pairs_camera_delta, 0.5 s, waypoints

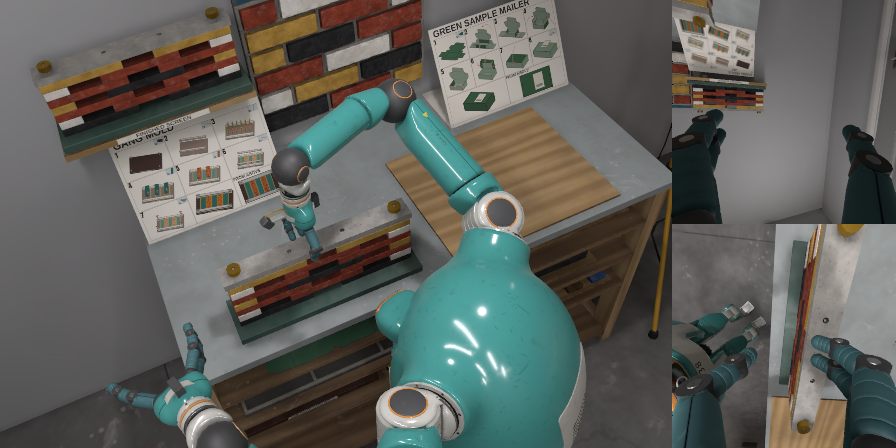R -66 43 1465, 9 64 76, -52 -62 59, 59, tips 0 -39 145, 12 38 146, -12 38 146. L -298 225 1114, -60 -37 71, -76 54 -36, 126, tips 0 75 145, 12 -74 147, -12 -74 147. Base. Camera 1421, -10 -65 -76

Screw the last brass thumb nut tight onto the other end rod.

R: position x=+69 y=-6 z=-10 rotation rx=-0.2 ry=+0.6 rz=-0.2 grip=+1 thumb thumb_x=+0 thumb_y=+0 thumb_z=+0 index index_x=+0 index_y=+1 index_z=+0 middle middle_x=+0 middle_y=+0 middle_z=+0 | L: position x=+0 y=+0 z=+1 rotation rx=+0.0 ry=+0.0 rz=-0.1 | base forward=+0 left=+0 turn_left=+0.0
